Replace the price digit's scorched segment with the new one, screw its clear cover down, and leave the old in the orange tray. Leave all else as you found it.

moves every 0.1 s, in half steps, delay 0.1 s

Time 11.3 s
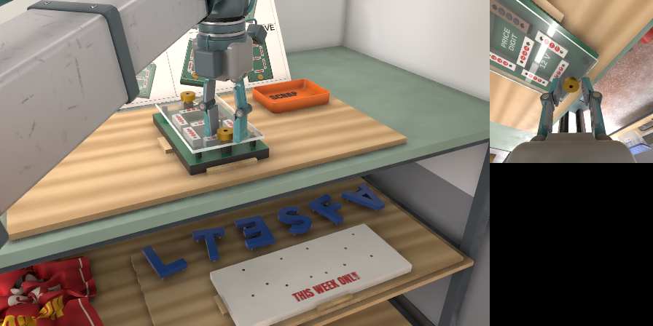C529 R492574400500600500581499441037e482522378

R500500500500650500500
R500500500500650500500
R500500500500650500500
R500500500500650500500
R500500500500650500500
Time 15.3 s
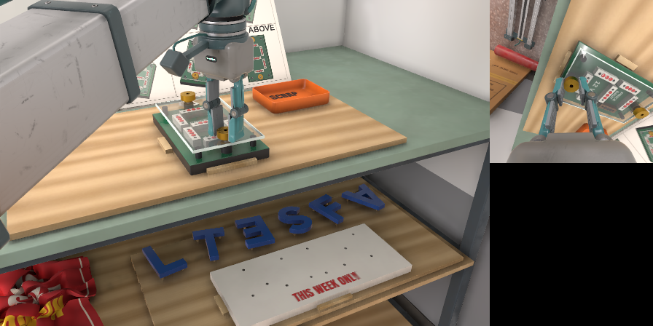C529 R492574400500600500419500559025e483522378

hold
R500500500500550500512
R500500500500600500500
R500500500500636500500
R500500500500646500500
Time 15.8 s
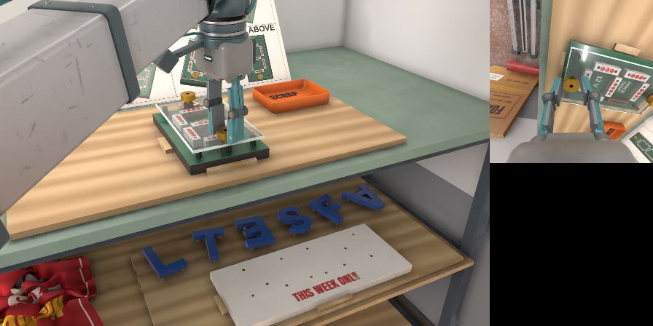C529 R492574400500600500444500583037e483522378

R500500500500650500500
R500500500500650500500
R500500500500650500500
R500500500500650500500
R500500500500650500500
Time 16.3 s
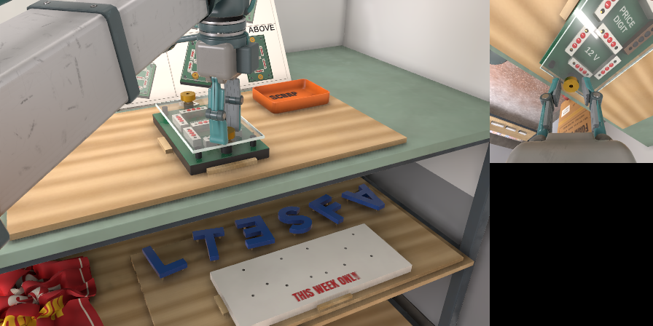C529 R492574400500600500549500587037e483522377

R500500500500650500500
R500500500499650502500
R498500499499650502500
R500500500500650500500
R500500500500650500500
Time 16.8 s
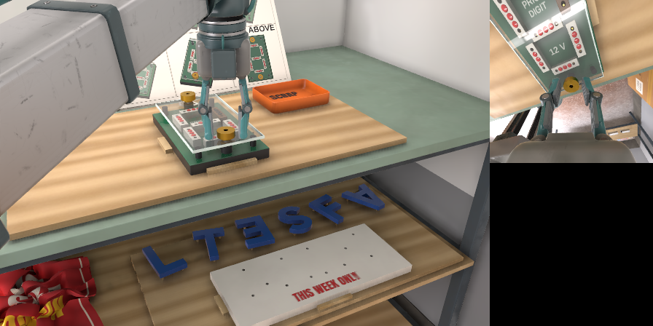C529 R492574400500600500600500505037e483522377

R500500500500650500500
R500500500500652500500
R500500500500652500500
R500500500500650500500
R500500500500650500500
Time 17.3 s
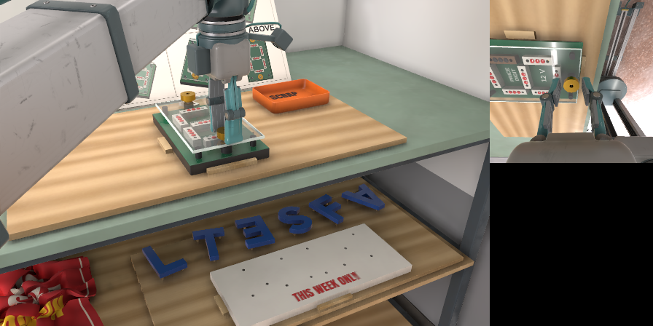C529 R492574400500600500537500407037e482522378

R500500500500650500500
R500500500500650500500
R500500500500650500500
R500500500500650500500
R500500500500650500500
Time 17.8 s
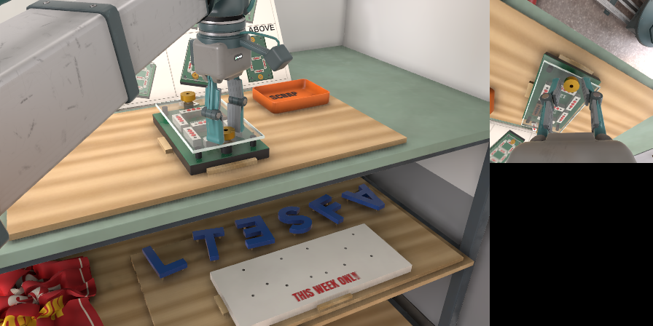C529 R492574400500600500442500419037e483522378

R500500500500650500500
R500500500500634500482
R500500500500552500500
R500500500500456500500
R500500500500386500500
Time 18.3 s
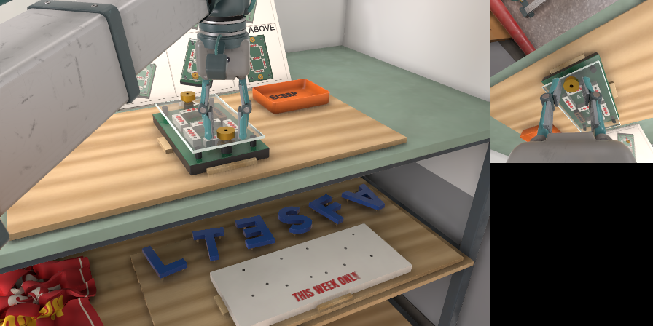C529 R492574400500600500400500501036e483522378

R500500500500360500500
R500500500502352501500
R500500500502350501500
R500500500500350500492
R500500500500350500500
